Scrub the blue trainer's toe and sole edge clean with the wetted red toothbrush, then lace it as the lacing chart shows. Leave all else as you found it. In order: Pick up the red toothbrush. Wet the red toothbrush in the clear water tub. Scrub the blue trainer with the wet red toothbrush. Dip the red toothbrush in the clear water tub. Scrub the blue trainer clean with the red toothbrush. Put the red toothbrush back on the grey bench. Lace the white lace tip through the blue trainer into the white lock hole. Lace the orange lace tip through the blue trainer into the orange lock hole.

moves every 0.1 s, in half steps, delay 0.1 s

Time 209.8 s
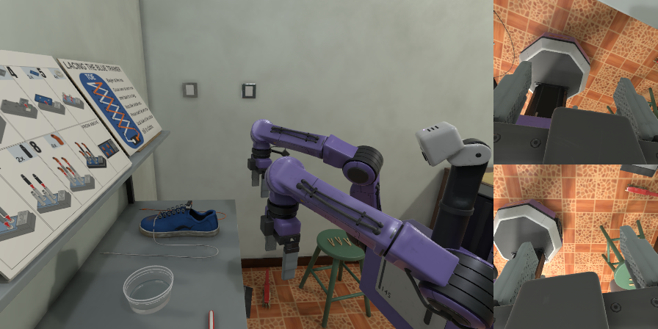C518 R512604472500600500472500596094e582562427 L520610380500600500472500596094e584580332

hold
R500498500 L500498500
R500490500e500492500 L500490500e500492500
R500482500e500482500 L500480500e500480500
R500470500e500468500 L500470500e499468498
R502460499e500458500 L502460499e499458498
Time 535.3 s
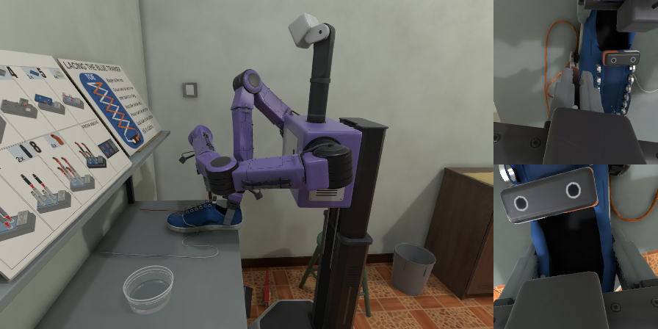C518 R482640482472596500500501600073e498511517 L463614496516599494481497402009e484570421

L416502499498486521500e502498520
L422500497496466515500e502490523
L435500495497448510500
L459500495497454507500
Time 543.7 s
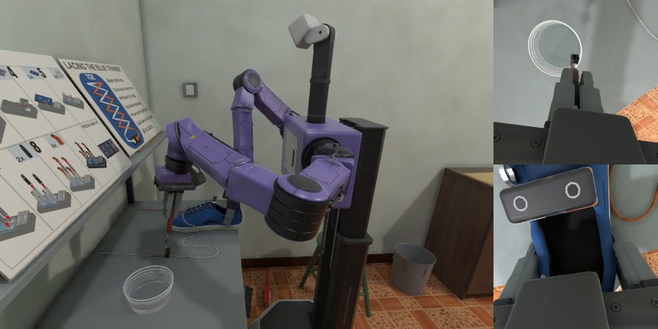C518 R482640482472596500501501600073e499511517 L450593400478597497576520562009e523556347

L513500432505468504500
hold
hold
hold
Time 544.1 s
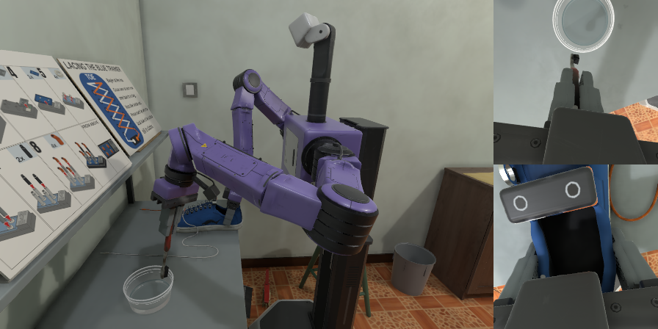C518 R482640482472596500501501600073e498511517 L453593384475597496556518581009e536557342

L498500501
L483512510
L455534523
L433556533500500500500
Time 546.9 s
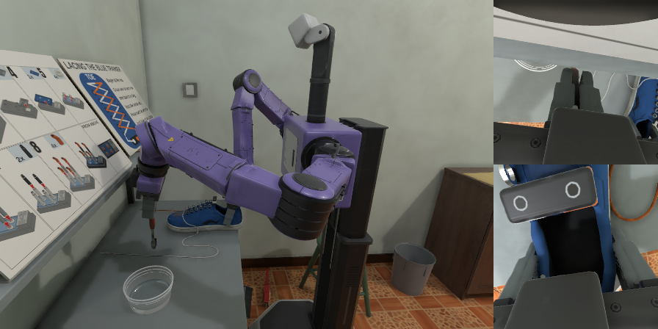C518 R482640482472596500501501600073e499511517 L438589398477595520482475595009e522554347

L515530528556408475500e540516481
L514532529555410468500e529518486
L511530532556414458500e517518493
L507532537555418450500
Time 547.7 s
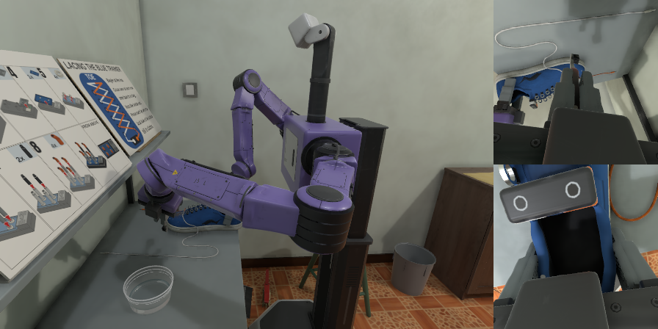C518 R482640482472596500501501600073e499511517 L442599409479582554404471507009e529558344

L511526553549428435500
L512524555549428435500
L514524557550430432500
L510522555547436435500e503516500
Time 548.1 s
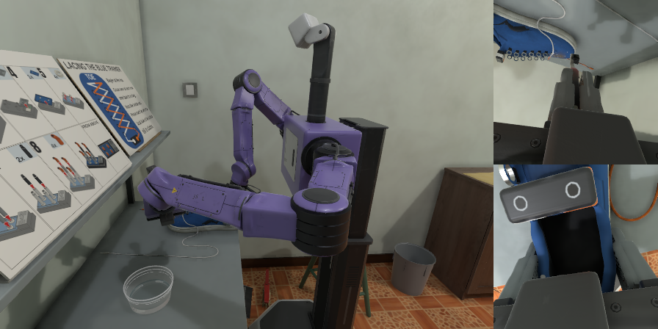C518 R482640482472596500501501600073e499511517 L444603418482571568408513462009e529560344

L505518551542446435500e494510502
Re498504494 L499514547539456438500e479486508
Re493508500 L496516552538460433500e460456516
L489520560541458426500e442444529
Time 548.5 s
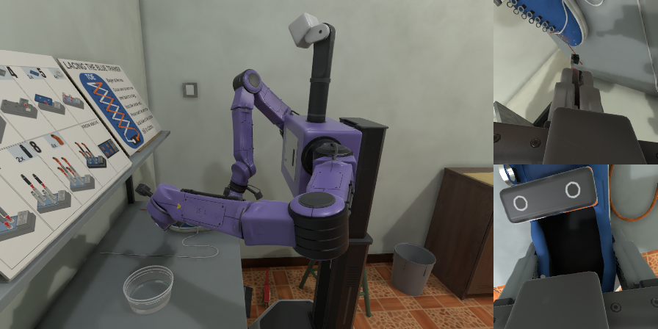C518 R482640482472596500501501600073e498511517 L445606427482558579439556445009e528561344

L483530566544458417500e429444541
L477536571545458411500e420462550
L475540572544458410500e418478557
L476540576544460410500e418486564
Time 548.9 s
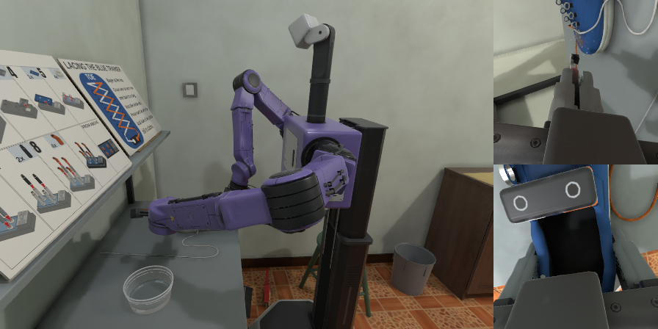C518 R482640482472596500501501600073e498511518 L443611438486544589486588454009e517552351

L483536559534468431500e439494552
L488522535521480460500e463496534
Le488500511
L500500503502498496500
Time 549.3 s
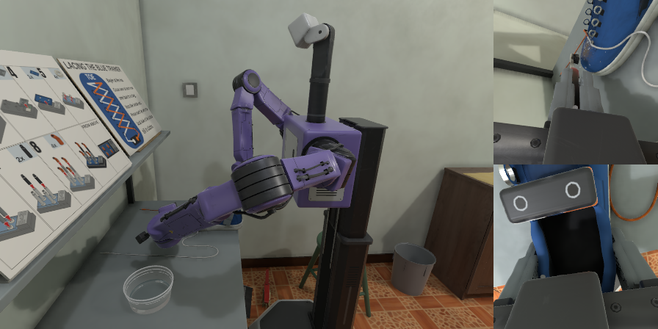C518 R482640482472596500501501600073e498511517 L440616449484531594532591475009e505550359

hold
hold
hold
hold
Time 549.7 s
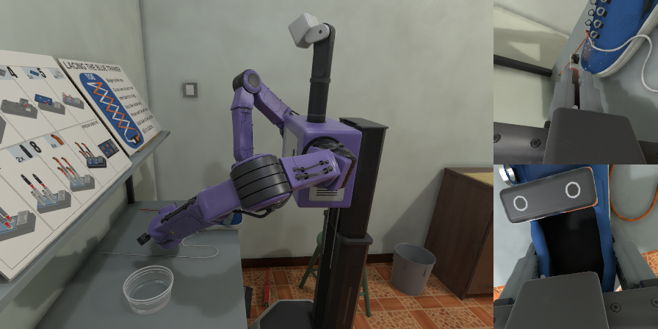C518 R482640482472596500501501600073e498511517 L440616449484530594534591476009e505550360

hold
L501502502
hold
hold
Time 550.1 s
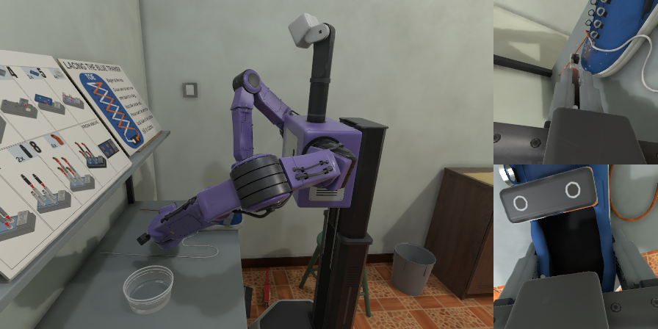C518 R482640482472596500501501600073e498511517 L440616449484530594534591476009e505550360

hold
L498520501
L498536504e483512514
L498540514e474504526
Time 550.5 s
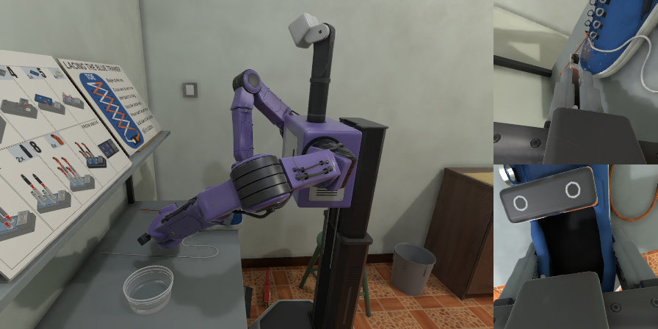C518 R482640482472596500501501600073e498511517 L440617449484530594534591476009e505550360

L498530528e472498530
L498522548500498500500e470500534
L497520564e472508533
L499524577e466518539
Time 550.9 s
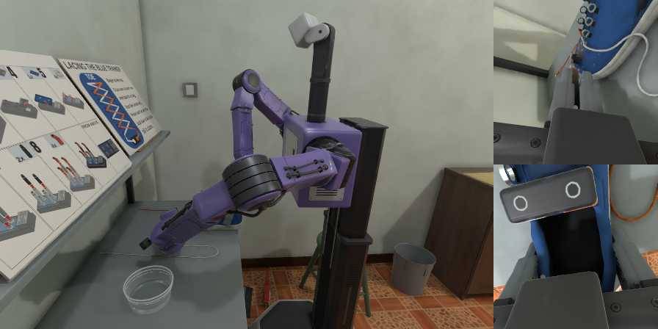C518 R482640482472596500501501600073e498511517 L440622453483529594533592478009e501552364

L498526573
L501514532
L503502480
L504492440
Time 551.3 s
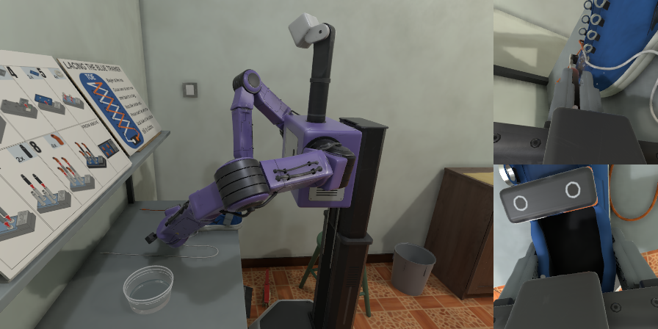C518 R482640482472596500501501600073e498511517 L439625463482528594533592479009e497555369

L503492422
L502502417
L502510427
L502510469
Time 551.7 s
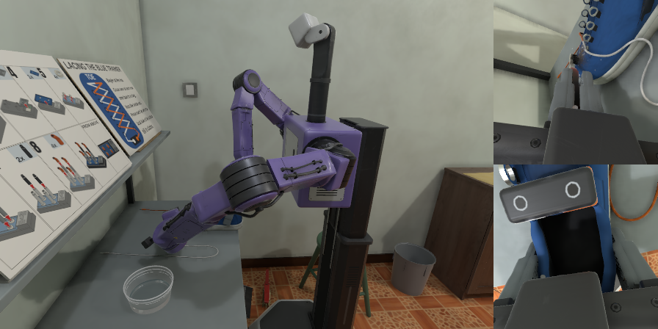C518 R482640482472596500501501600073e498511517 L440622453483527595533592479009e501553364

L500502520
L498504558
L497510578
L499522584
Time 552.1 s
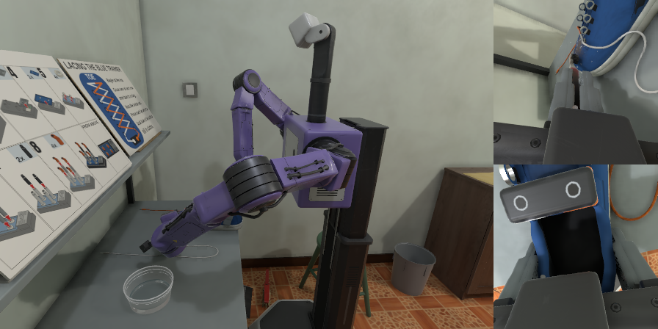C518 R482640482472596500501500600073e498511517 L440622452482528594533592479009e501552364

L499526574
L499516530
L503502480
L504492440
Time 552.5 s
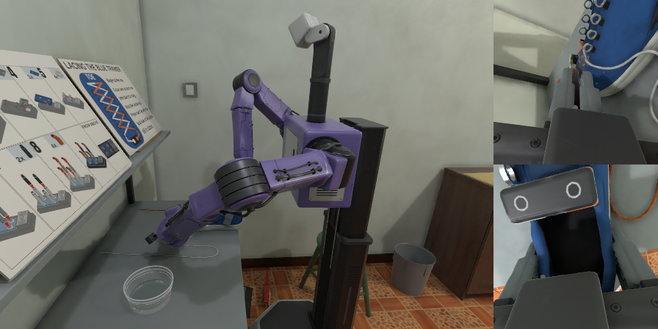C518 R482640482472596500502500600073e498511517 L439624463482528594533592479009e497555369

L504492423
L503502419
L502510427
L499510468
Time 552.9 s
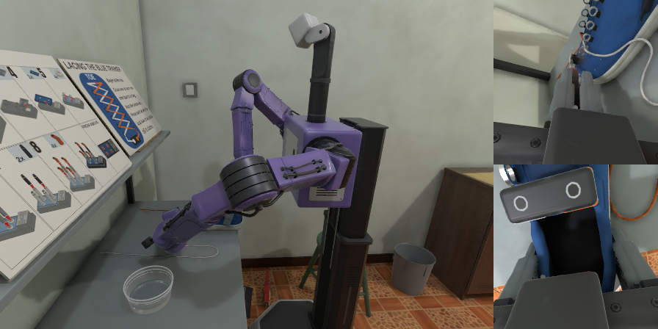C518 R482640482472596500501501600073e498511517 L440622453483527595533592479009e500552364

L498502518
L498502558
L497510578
L499522584
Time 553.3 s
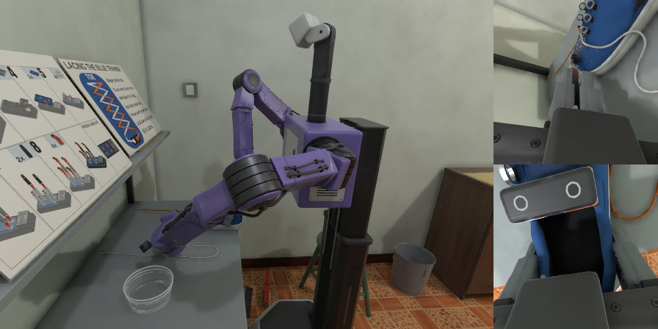C518 R482640482472596500502501600073e498511517 L440622452482528594533592478009e501551364

L499526574
L499514530
L503502480
L504494440
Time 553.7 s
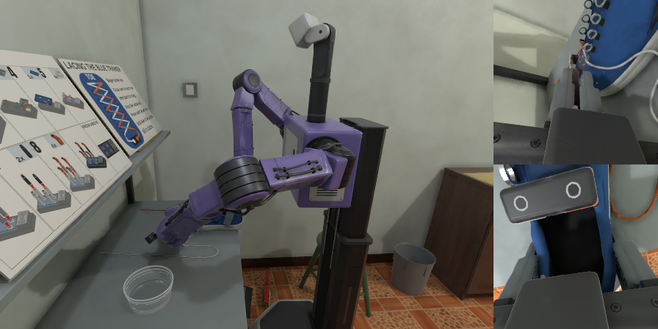C518 R482640482472596500502501600073e498511517 L439624463483529594533592478009e496554369

L504492423
L503500419
L502510427e526492471
L499510468e510492490
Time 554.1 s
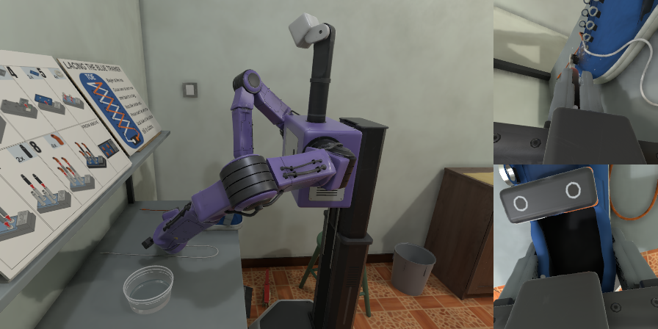C518 R482640482472596500501501600073e498511517 L440622453483527595533592480009e500552364

L498504518e495498506
L496504560
L498510580
L499522584
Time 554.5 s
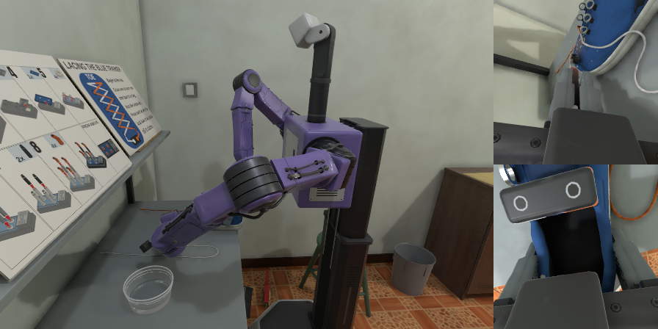C518 R482640482472596500502501600073e498511517 L440622452482528594533592479009e501552363

L499526574
L499514530
L503502480
L504492443
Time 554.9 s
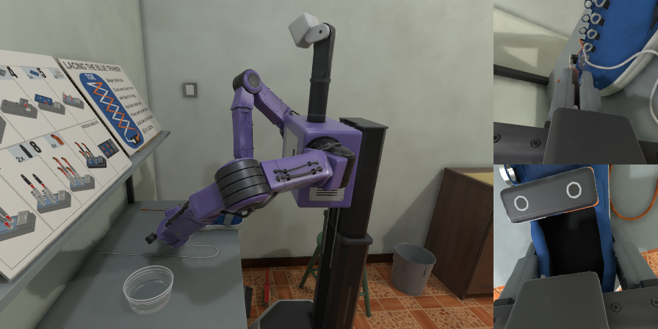C518 R482640482472596500502500600073e498511517 L440624463482528594533592479009e497555368

L504492423
L503502419
L501510426
L499510468
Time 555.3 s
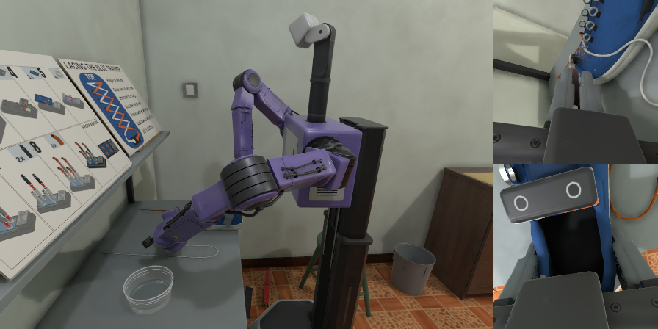C518 R482640482472596500501500600073e498511517 L440622453483527595533592479009e501552364

L498502518
L496504560
L497512578
L498522583
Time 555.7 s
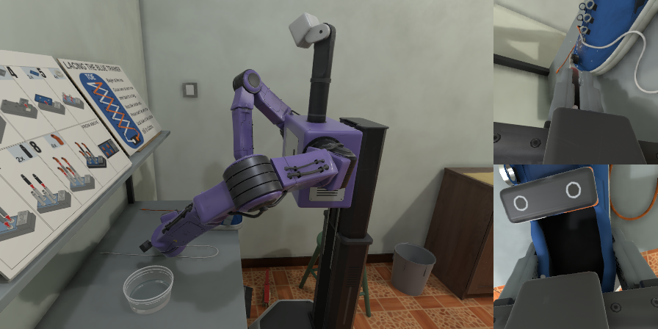C518 R482640482472596500502500600073e498511517 L440622452482528594533592479009e501552364

L499526574
L501514529
L503502480
L502494442
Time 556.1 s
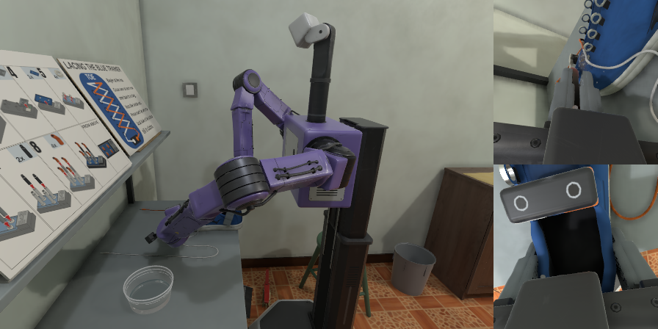C518 R482640482472596500502501600073e498511517 L440624463483528594533592478009e496554369

L504492423
L503502419
L502510427
L499510468
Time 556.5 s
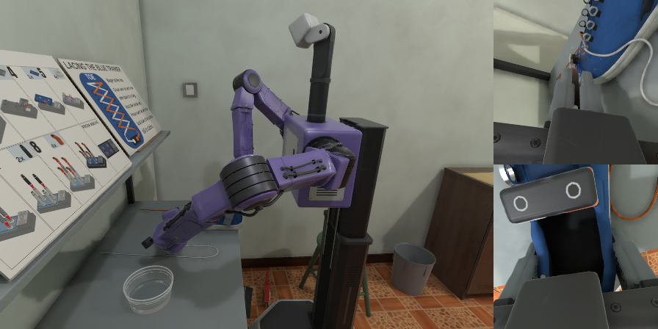C518 R482640482472596500501501600073e498511517 L440622453483527595533592479009e500552364

L498502518
L498504558
L497510578
L497522586
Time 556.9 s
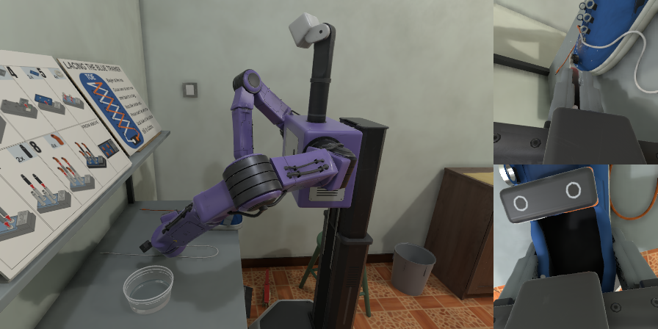C518 R482640482472596500502501600073e498511517 L440622452482528594533592479009e501551364

R497508502 L498526580
L499524557
hold
hold
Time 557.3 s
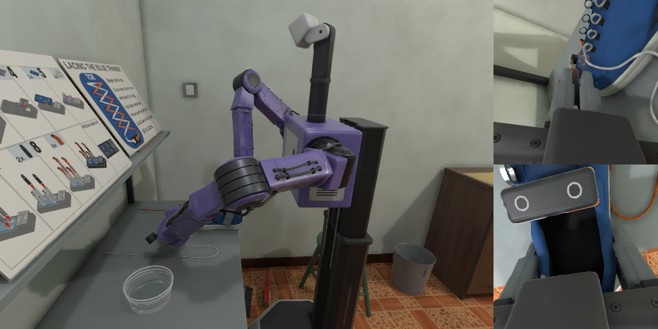C518 R482640482472596500502500600073e498511517 L439625464482528594533592479009e496555370

hold
hold
L504496475491528509500
L508484445490550517500
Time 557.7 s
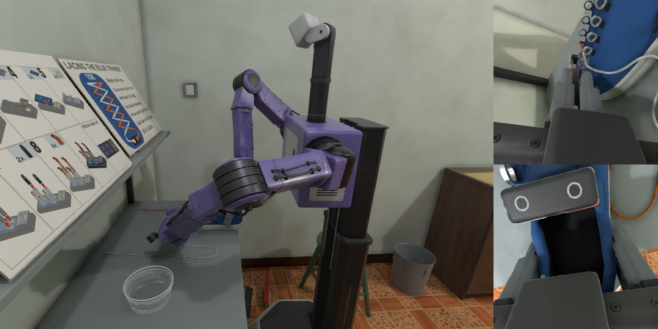C518 R482640482472596500502500600073e498511517 L439625465482528594533592479009e496555370

L507480421490550517500e502468503
L508486415491530509500
L505498415
L504508423
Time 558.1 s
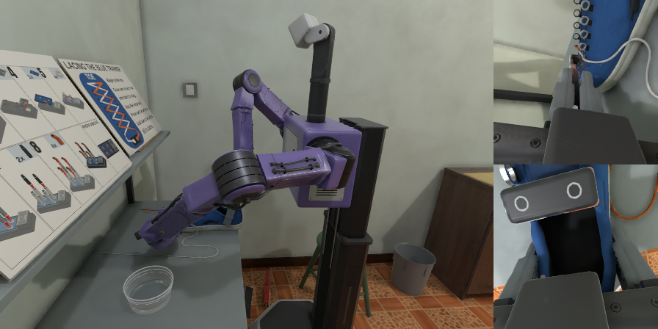C518 R482640482472596500502500600073e498511517 L441621456501529596518594471009e495552371

L501510467
L497504520
L497506561
L498514580
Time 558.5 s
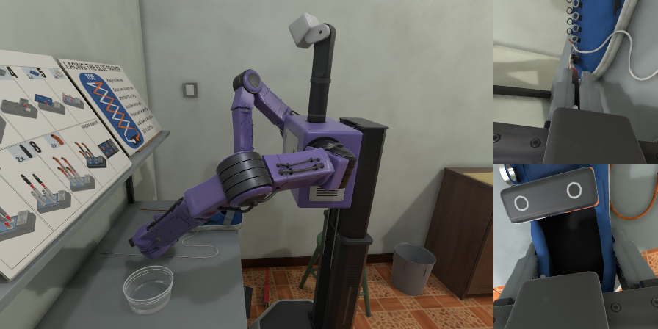C518 R482640482472596500502500600073e498511517 L441621448502530595518594470009e498551368

L499522584
L498526576
L499516530
L500502480
